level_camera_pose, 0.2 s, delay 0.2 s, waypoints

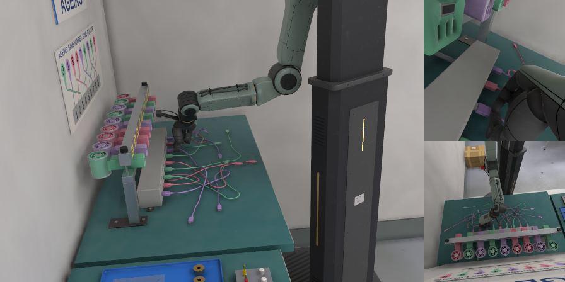R -186 696 1627, -23 97 -4, 0 4 100, 0, tips 21 47 128, 25 65 131, 8 54 76, -14 52 68. Base. Camera 713, -3 38 93, 100 7 0
R453674657477597496500504600000t500500500i500500500m500500500r500500500 B500500500

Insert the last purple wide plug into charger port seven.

R451674656476597496499504600000t502509496i502492495m500500499 B501500500
